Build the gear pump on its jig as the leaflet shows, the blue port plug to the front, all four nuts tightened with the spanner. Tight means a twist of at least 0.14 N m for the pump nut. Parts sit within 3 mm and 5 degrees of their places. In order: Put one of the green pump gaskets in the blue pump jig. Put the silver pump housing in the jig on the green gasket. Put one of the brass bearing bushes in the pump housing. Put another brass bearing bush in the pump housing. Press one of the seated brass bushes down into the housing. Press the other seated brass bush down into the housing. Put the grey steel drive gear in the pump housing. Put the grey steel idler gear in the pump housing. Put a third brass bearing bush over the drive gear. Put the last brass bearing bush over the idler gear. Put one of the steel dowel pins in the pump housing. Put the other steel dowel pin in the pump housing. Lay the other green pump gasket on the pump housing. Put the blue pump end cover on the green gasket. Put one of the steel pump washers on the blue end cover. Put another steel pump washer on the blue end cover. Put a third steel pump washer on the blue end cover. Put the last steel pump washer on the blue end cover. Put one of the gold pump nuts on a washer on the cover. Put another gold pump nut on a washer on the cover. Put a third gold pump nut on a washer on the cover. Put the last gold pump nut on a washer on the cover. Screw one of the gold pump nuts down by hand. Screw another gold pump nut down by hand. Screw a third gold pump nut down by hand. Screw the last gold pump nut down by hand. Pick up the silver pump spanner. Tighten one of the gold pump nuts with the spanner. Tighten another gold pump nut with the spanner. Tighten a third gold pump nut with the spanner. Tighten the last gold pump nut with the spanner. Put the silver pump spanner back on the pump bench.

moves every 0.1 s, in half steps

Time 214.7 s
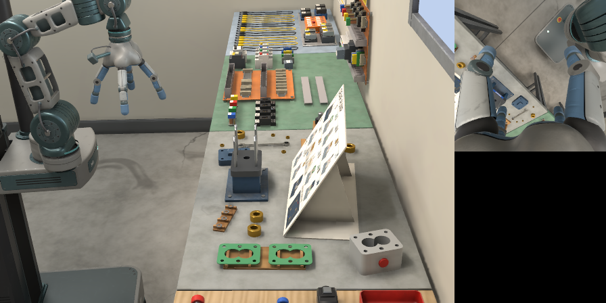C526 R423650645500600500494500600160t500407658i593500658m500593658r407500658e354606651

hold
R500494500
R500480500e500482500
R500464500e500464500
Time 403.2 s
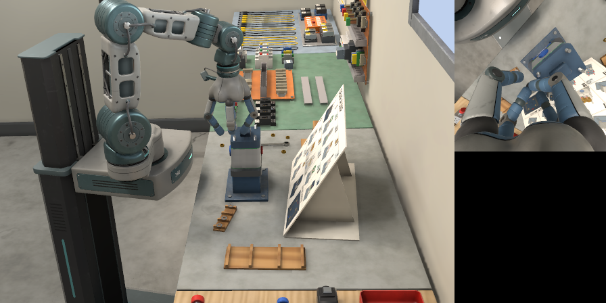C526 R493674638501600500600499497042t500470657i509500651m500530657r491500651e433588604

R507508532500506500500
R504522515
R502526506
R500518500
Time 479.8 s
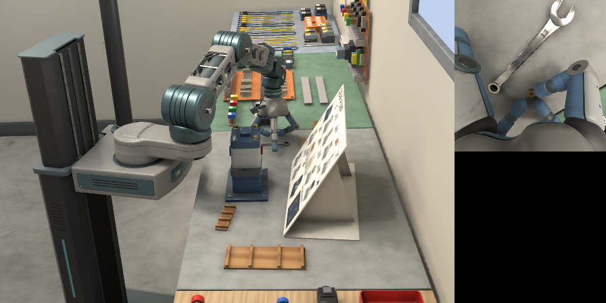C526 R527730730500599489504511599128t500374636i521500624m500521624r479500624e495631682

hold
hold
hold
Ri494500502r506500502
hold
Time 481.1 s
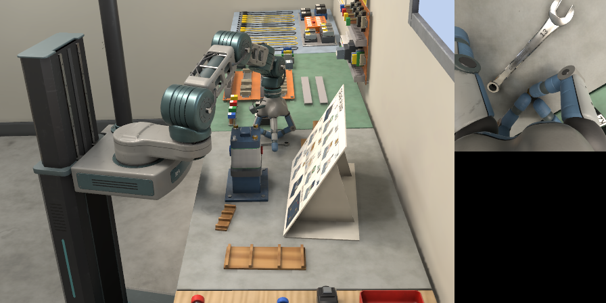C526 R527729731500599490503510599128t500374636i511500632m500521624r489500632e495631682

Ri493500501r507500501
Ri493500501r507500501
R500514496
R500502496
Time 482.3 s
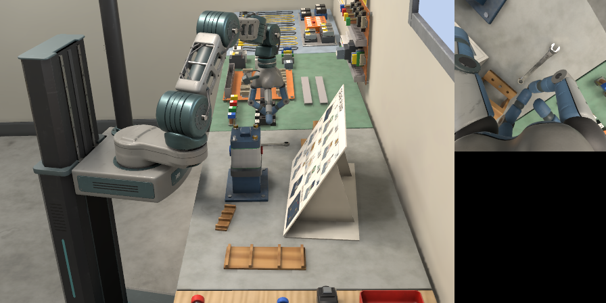C526 R522697716501600491504509599128t500374636i509500645m500521624r491500645e486610663

R463428405
R463434398
R461440395
R461446393499502503500
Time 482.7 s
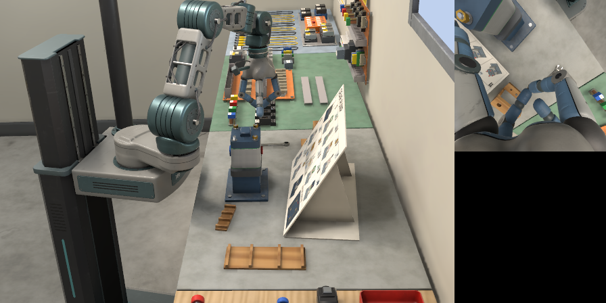C526 R514682695501600491504509600128t500374636i509500645m500521624r491500645e475599643

R460452391
R459458389
R456462388e429470415
R456468386498502501500
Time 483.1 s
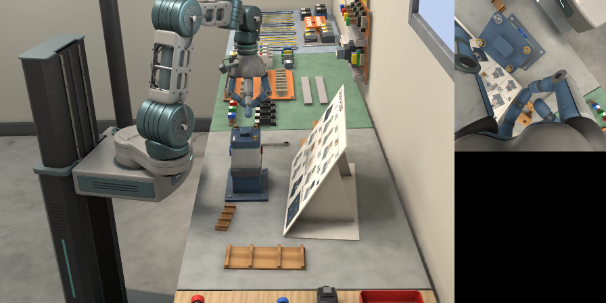C526 R505673672500600491505509599128t500374636i509500645m500521624r491500645e461591623

R455476384
R460492391
R464504400
R471522423
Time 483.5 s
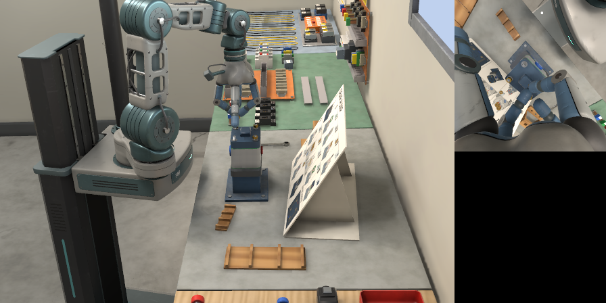C526 R496670648500600491506509599128t500374636i509500645m500521624r491500645e445588607

R481536451
R493540479
R499532494
R499518498
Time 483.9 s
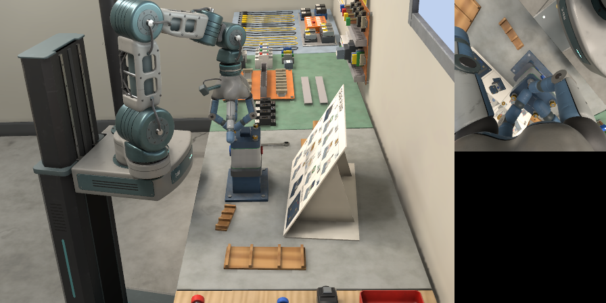C526 R494678642500600491506509599128t500374636i509500645m500521624r491500645e442588605

R500506500
hold
hold
R500502500
R500506500
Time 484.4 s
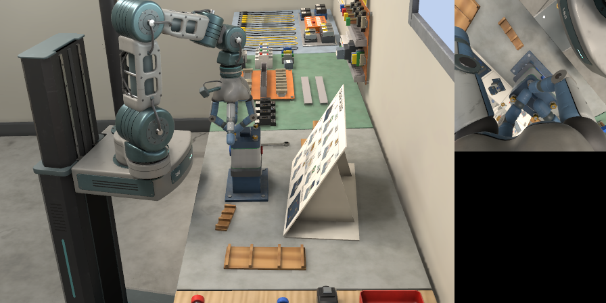C526 R494679642500600490506510599128t500374636i509500645m500521624r491500645e442588605

R500510500
R499510498
R499512498
R500500500
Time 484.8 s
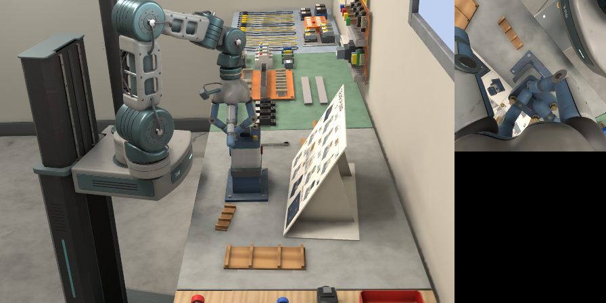C526 R494680642500600491506509599128t500374636i510500646m500521624r492500644e443588606

Ri489500492r508500495
R500498500r507500496
hold
hold
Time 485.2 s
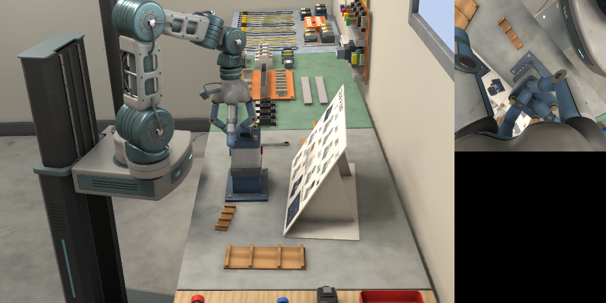C526 R494680642500600490506510599128t500374636i510500646m500521624r492500644e443588606

hold
R503490503
R510482509
R522486521
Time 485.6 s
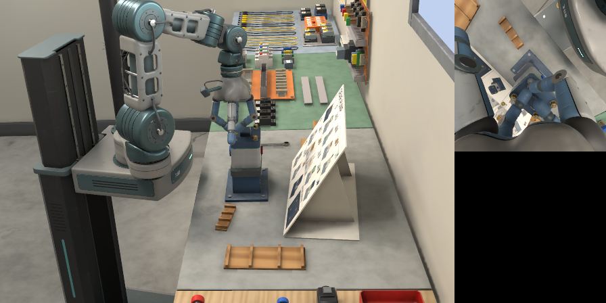C526 R495678642500600490506510599128t500374636i509500645m500521624r491500645e443588606

R531496532
R527508528
R516514517499500498500
R506514508499500498500
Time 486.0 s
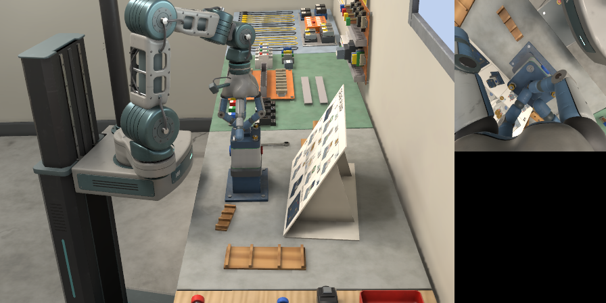C526 R500679648500599490506510599128t500374636i509500645m500521624r491500645e449588610

R502512504
hold
hold
R498494496
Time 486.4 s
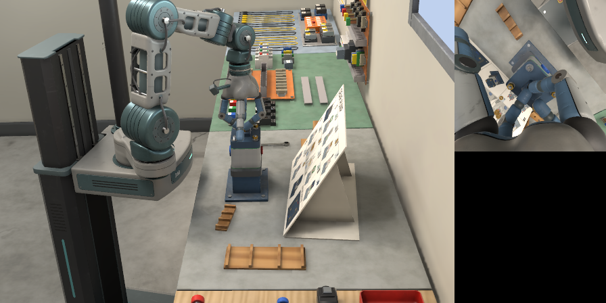C526 R500680648500599490506510599128t500374636i509500645m500521624r491500645e450588611

R494482492
R481482480
R470492470
R470504471
